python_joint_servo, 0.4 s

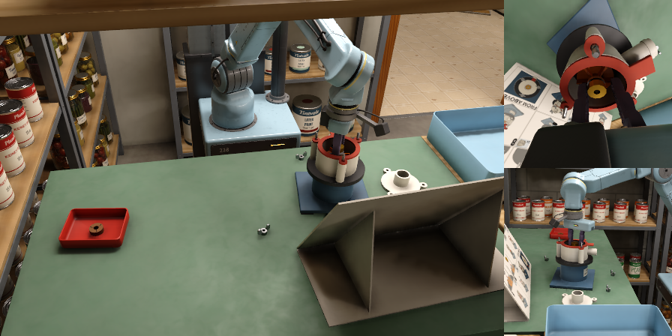R joints -21 33 -7 76 -21 84 112, 607 164 143, 0 -1 -100, -84 54 -1, 31. Torso joints 422. Base. Camera 1390 -173 721, -78 14 -61, 17 98 1
arm.servo_j([-0.370, 0.573, -0.127, 1.332, -0.359, 1.471, 1.960])
arm.gripper.move(0.031)
torso.move(0.422)
base.move(0.000, 0.000, 0.000)

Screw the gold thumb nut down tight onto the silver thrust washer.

arm.servo_j([-0.373, 0.575, -0.130, 1.250, -0.399, 1.577, 1.916])
